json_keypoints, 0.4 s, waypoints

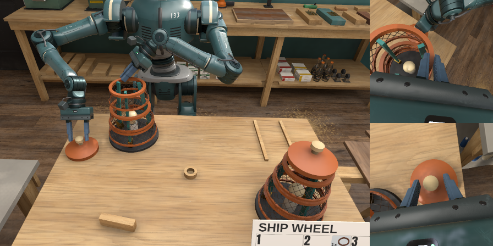R 536 -298 64, 53 3 -85, 6 -100 0, 50. L 383 -126 252, 28 -68 -68, -92 -38 0, 10. Base. Camera 1286 109 766, -77 1 -63, -1 100 2
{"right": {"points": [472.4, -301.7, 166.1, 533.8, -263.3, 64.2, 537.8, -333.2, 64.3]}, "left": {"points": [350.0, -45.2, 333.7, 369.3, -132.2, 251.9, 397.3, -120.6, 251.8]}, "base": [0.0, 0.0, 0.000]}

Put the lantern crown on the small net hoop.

{"right": {"points": [472.8, -301.5, 164.9, 535.6, -288.1, 63.0, 536.8, -308.0, 63.1]}, "left": {"points": [349.0, -45.2, 310.1, 373.2, -130.1, 228.2, 391.7, -122.4, 228.2]}}
